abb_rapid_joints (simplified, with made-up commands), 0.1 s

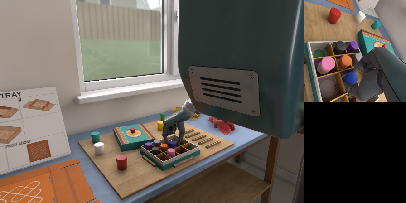R joints 35 67 -68 120 49 -37 14, 416 -153 58, 1 2 -100, 71 70 2, 16, tips 15 25 125, 15 66 126, 7 45 62, -10 42 56, -22 41 51. Torso joints 704. Base. Camera -124 330 422, 78 -56 -26, -58 -81 -1
MoveAbsJ [34.8,67.3,-68.0,119.8,49.0,-36.9,13.6], v10, fine, tool0;
g_MoveTo 15.9;
Set_thumb [14.8,24.5,124.6];
Set_index [15.3,65.6,125.9];
Set_middle [6.7,45.3,62.1];
Set_ring [-10.3,41.9,56.1];
Set_little [-21.7,41.4,50.7];
Set_torso [704.2];
Set_base [0.0,0.0,0.0];

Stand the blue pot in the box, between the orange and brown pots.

MoveAbsJ [34.7,67.3,-68.0,119.8,48.9,-36.9,13.6], v10, fine, tool0;
g_MoveTo 18.6;
Set_thumb [14.9,23.3,124.6];
Set_index [15.1,67.2,125.8];
Set_middle [6.7,45.4,62.2];
Set_ring [-10.0,41.7,56.3];
Set_little [-21.3,41.4,50.7];
